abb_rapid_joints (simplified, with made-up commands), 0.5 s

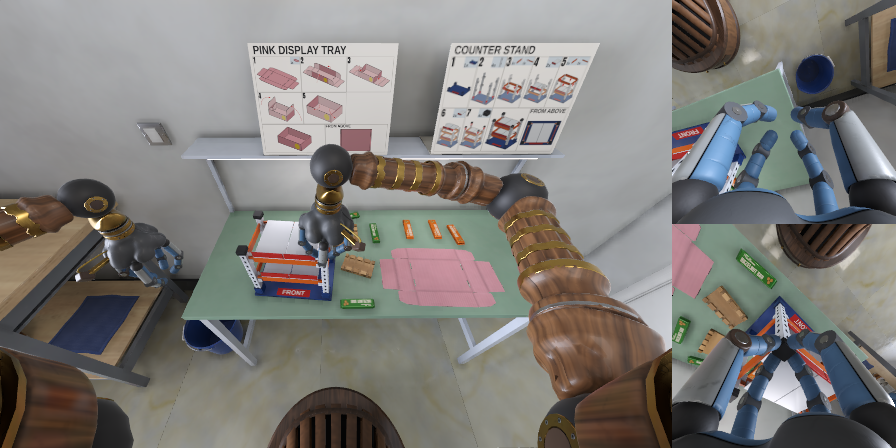R joints 26 83 -80 123 88 -97 11, 495 36 254, 1 9 -100, 7 99 9, 21, tips 0 -20 178, 20 0 178, 0 21 178, -21 0 178. L joints 93 94 -96 123 89 -83 -35, 476 520 186, 0 0 -100, -42 91 0, 35, tips 0 27 179, 28 0 179, 0 -27 178, -28 0 179. Torso joints 321. Base. Head 0 46. Camera 114 3 767, 70 0 -72, 0 -100 0
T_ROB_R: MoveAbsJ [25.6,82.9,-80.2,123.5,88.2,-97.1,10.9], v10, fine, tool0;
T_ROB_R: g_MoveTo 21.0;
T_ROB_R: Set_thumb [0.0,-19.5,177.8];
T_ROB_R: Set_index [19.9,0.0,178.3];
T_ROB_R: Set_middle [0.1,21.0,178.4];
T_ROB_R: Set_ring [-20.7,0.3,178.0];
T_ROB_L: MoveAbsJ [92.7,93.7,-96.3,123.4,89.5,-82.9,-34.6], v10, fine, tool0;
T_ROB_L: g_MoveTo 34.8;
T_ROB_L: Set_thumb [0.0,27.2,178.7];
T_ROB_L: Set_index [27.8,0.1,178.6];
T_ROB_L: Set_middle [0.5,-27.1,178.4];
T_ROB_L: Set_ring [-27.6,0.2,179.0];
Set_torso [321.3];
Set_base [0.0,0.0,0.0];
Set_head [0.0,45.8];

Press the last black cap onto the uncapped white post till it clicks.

T_ROB_R: MoveAbsJ [25.5,83.4,-79.2,123.5,89.2,-97.8,11.2], v20, fine, tool0;
T_ROB_R: g_MoveTo 6.2;
T_ROB_R: Set_thumb [0.0,-8.2,171.8];
T_ROB_R: Set_index [2.2,0.0,168.7];
T_ROB_R: Set_middle [-0.2,3.9,169.5];
T_ROB_R: Set_ring [-4.1,-0.1,169.0];
T_ROB_L: MoveAbsJ [92.9,93.8,-96.1,123.6,89.6,-82.9,-34.5], v10, fine, tool0;
T_ROB_L: Set_thumb [0.0,26.6,178.6];
T_ROB_L: Set_index [27.5,0.6,179.0];
T_ROB_L: Set_middle [0.5,-26.9,178.7];
T_ROB_L: Set_ring [-27.5,0.3,179.0];
Set_base [-0.1,0.1,0.0];
